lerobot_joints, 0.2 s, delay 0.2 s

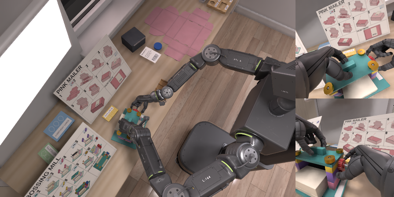R joints 80 2 -116 71 161 23 -14, 578 201 78, 6 77 -64, 94 17 30, 29, tips 13 11 105, 13 68 105, 6 37 62, -8 34 55, -18 33 50. L joints 104 67 -121 105 63 -35 73, 563 291 119, 7 -34 -94, -98 -20 0, 34, tips 13 -16 105, 20 -62 105, 5 -63 106, -8 -34 55, -18 -33 50. Torso joints 680. Base. Camera 339 505 1178, 19 -34 -92, -84 -53 2
{"right_j1.pos": 79.8, "right_j2.pos": 1.9, "right_j3.pos": -116.0, "right_j4.pos": 71.2, "right_j5.pos": 160.6, "right_j6.pos": 22.7, "right_j7.pos": -14.3, "right_grip.pos": 36, "right_thumb_x.pos": 12.9, "right_thumb_y.pos": 10.7, "right_thumb_z.pos": 104.8, "right_index_x.pos": 12.6, "right_index_y.pos": 67.9, "right_index_z.pos": 105.4, "right_middle_x.pos": 5.6, "right_middle_y.pos": 36.9, "right_middle_z.pos": 62.2, "right_ring_x.pos": -8.4, "right_ring_y.pos": 33.8, "right_ring_z.pos": 55.4, "right_little_x.pos": -18.3, "right_little_y.pos": 32.8, "right_little_z.pos": 50.0, "left_j1.pos": 103.7, "left_j2.pos": 66.8, "left_j3.pos": -121.2, "left_j4.pos": 105.2, "left_j5.pos": 62.6, "left_j6.pos": -35.0, "left_j7.pos": 73.0, "left_grip.pos": 43, "left_thumb_x.pos": 12.6, "left_thumb_y.pos": -15.7, "left_thumb_z.pos": 104.5, "left_index_x.pos": 19.8, "left_index_y.pos": -62.2, "left_index_z.pos": 105.3, "left_middle_x.pos": 5.4, "left_middle_y.pos": -63.1, "left_middle_z.pos": 105.7, "left_ring_x.pos": -8.0, "left_ring_y.pos": -33.9, "left_ring_z.pos": 55.5, "left_little_x.pos": -18.3, "left_little_y.pos": -33.0, "left_little_z.pos": 49.6, "t1.pos": 680.0, "forward.pos": 0.0, "left.pos": 0.0, "turn_left.pos": 0.0}

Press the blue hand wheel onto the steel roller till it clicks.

{"right_j1.pos": 84.7, "right_j2.pos": 9.6, "right_j3.pos": -116.4, "right_j4.pos": 78.9, "right_j5.pos": 160.4, "right_j6.pos": 21.3, "right_j7.pos": -14.6, "right_grip.pos": 60, "right_thumb_x.pos": 12.4, "right_thumb_y.pos": -1.7, "right_thumb_z.pos": 104.8, "right_index_x.pos": 12.6, "right_index_y.pos": 80.4, "right_index_z.pos": 105.4, "right_middle_x.pos": 5.6, "right_middle_y.pos": 36.6, "right_middle_z.pos": 61.7, "right_ring_x.pos": -8.4, "right_ring_y.pos": 33.8, "right_ring_z.pos": 55.5, "right_little_x.pos": -18.0, "right_little_y.pos": 32.7, "right_little_z.pos": 49.4, "left_j1.pos": 103.7, "left_j2.pos": 66.9, "left_j3.pos": -121.2, "left_j4.pos": 105.2, "left_j5.pos": 62.6, "left_j6.pos": -35.0, "left_j7.pos": 72.9, "left_grip.pos": 42, "left_thumb_x.pos": 12.7, "left_thumb_y.pos": -15.2, "left_thumb_z.pos": 104.6, "left_index_x.pos": 19.8, "left_index_y.pos": -62.8, "left_index_z.pos": 105.3, "left_middle_x.pos": 5.1, "left_middle_y.pos": -63.2, "left_middle_z.pos": 105.7, "left_ring_x.pos": -8.0, "left_ring_y.pos": -34.0, "left_ring_z.pos": 55.6, "left_little_x.pos": -17.4, "left_little_y.pos": -32.4, "left_little_z.pos": 50.5, "t1.pos": 680.1, "forward.pos": 0.0, "left.pos": 0.0, "turn_left.pos": 0.0}
